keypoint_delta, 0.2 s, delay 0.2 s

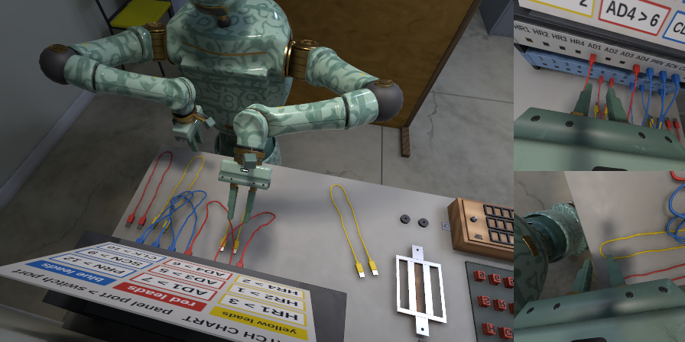R -206 738 619, 6 100 -1, -28 1 -96, 27. L -52 616 304, -18 64 -75, -97 1 24, 27. Base. Camera 805, -1 82 57, 100 2 0

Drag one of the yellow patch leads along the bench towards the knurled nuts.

R500528497 L500500500500500500500500500 B500500500
